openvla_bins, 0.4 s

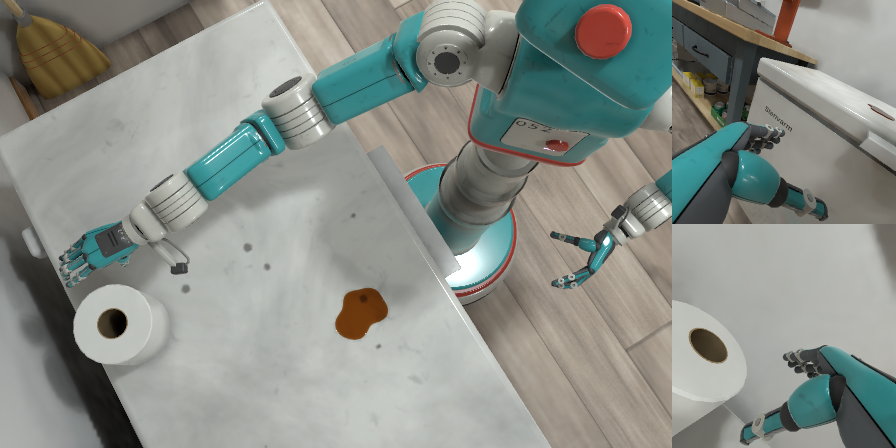R -321 64 891, -47 43 77, -75 27 -60, 63, tips 10 -8 81, 14 69 82, 3 70 83, -8 70 80, -19 69 68. L 353 56 1061, -95 3 31, -1 -100 9, 63, tips 10 8 81, 14 -69 82, 3 -70 83, -8 -70 80, -19 -69 68. Camera 1865, -1 -23 -97

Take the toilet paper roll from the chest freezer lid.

145 144 126 132 133 116 255 128 128 128 128 128 128 128 128 128 128 128 128 128 128 128 128 128 128 128 128 128 255 128 128 128 128 128 128 128 128 128 128 128 128 128 128 128
